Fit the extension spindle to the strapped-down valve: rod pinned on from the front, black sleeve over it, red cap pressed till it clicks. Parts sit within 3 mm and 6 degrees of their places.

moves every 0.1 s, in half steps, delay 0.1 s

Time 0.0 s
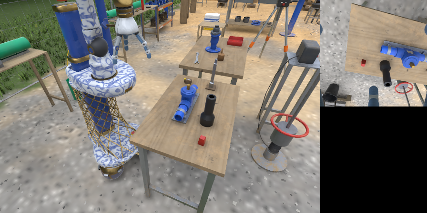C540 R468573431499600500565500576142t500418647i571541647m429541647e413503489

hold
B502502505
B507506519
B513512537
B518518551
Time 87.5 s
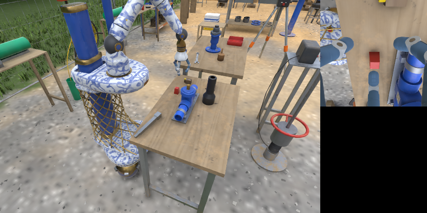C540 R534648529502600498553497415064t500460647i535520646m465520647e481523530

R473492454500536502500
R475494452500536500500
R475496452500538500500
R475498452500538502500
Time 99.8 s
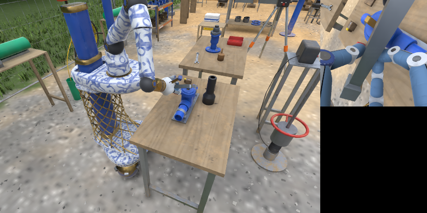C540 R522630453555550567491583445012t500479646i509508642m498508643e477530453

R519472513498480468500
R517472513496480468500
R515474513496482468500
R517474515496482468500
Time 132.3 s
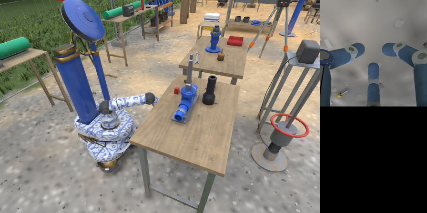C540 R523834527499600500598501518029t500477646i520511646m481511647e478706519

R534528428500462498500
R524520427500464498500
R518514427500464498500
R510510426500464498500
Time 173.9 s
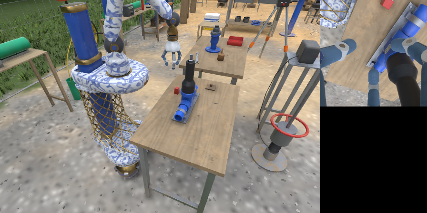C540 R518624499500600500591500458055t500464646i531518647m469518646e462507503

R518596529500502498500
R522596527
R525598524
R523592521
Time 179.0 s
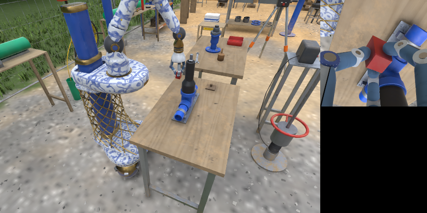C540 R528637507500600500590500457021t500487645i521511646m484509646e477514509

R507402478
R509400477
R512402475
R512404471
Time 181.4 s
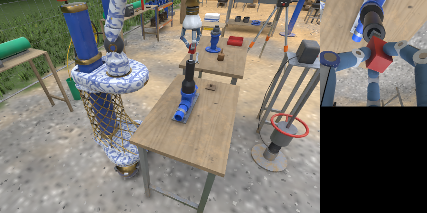C540 R539582471505600498591495459021t500487644i521512646m484509646e460506497

R500526500
R498530500
R498528500
R500522500t500518490i464485476
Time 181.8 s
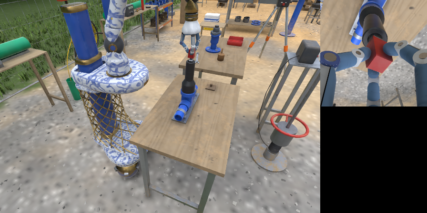C540 R539589472505600498591494459021t500487644i521512646m484509646e461506497

R500520500
R500518500
R500518500t500517490i465486477m534486476
Rt500520487i468482479m531482477
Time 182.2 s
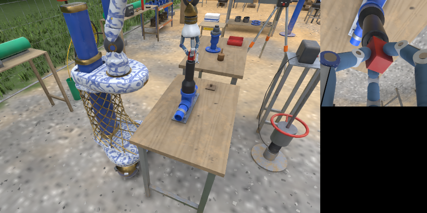C540 R539591472506600498591493459021t500488644i521512645m484509645e462506497

hold
hold
R500498500
R500486500t500516491i467485480m532486478
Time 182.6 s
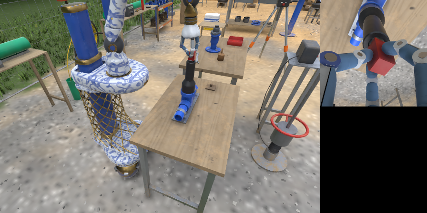C540 R539591472506600498591494459017t500491642i521509645m483506645e462507497

R500486500
R498488500
R500490500t500517489i467486478m533488477
hold
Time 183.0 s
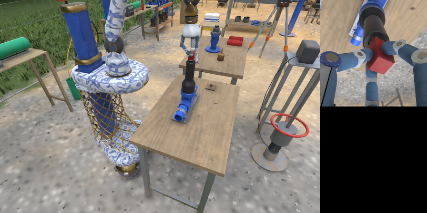C540 R539591472505600498591495459017t500490643i521509646m483506645e462507497

hold
hold
Rt500516490i469486479m532488478
R498494500t500508496i483493492m517494492
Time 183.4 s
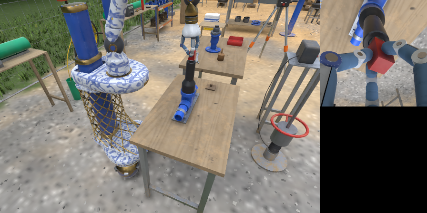C540 R539591472505600498591495459017t500490643i521509646m483506645e462507497

R498496500t500499500i500500501m500500501
R498498500i501501500m499500500
Rt500498499m499501499
R500496500t500498500i501501499m499501499
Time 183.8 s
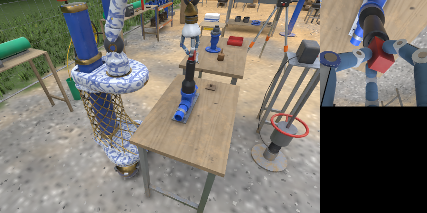C540 R539590471505600498591494459022t500489643i523510647m481506646e462506497

R500490500t500497500i502502499m498502499
R498468500t500487502i508506500m493507500
R498444502t500478503i511509501m489510501
R494418504t500476503i514511501m485511501
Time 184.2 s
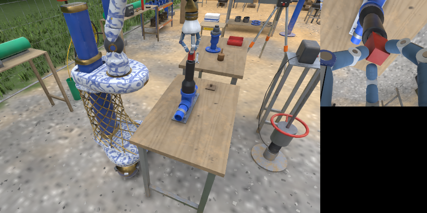C540 R539583472506600498591494459041t500476645i530515646m475512646e460506497

R488406505t500478501i515511500m484511500
R484418507t500485500i511507500m487508500
R486440507i505503500
R492470506i501500500
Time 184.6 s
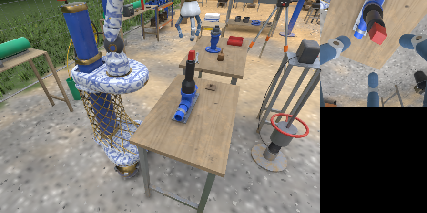C540 R536567473506600498591494459078t500454646i543525647m460522646e456505497

R498492502i498499500
Rm500501500
hold
hold
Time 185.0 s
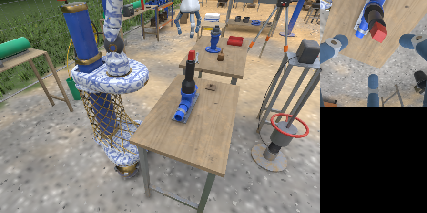C540 R536565473505600498591494459080t500452646i542524647m459524646e455505497

hold
hold
hold
hold
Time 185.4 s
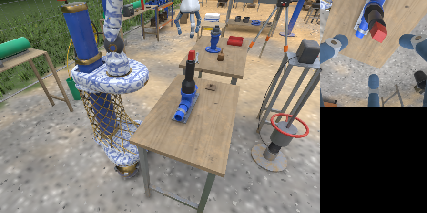C540 R536565473505600498591494459079t500452646i542524647m459524646e455505497

hold
hold
hold
hold
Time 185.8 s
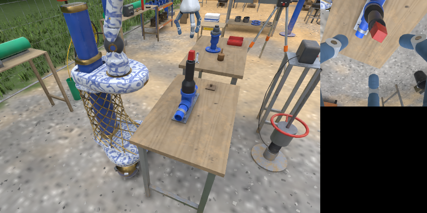C540 R536565473505600498591494459079t500452646i542524647m459524646e455505497

done
